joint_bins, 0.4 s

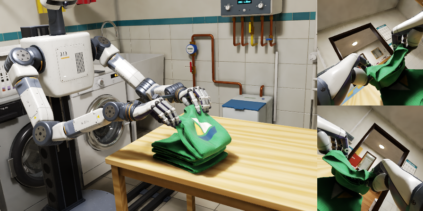R joints 37 9 -19 80 1 -20 18, 788 -123 951, 81 17 -56, 55 12 83, 2, tips 15 34 126, 22 51 126, 3 51 126, -13 47 122, -28 49 109. L joints 49 10 -39 66 22 -10 13, 800 4 950, 73 -39 -56, -49 26 -83, 0, tips 16 -43 123, 25 -57 126, 4 -55 125, -12 -48 121, -28 -50 109. Torso joints 629. Base. Camera 1397 -950 1314, -61 74 -28, 78 62 -7

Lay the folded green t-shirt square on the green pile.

123 127 129 132 126 128 128 0 128 128 128 128 128 128 128 128 128 128 128 128 128 128 128 123 129 130 133 126 127 127 0 128 128 128 128 128 128 128 128 128 128 128 128 128 128 128 128 128 128 128
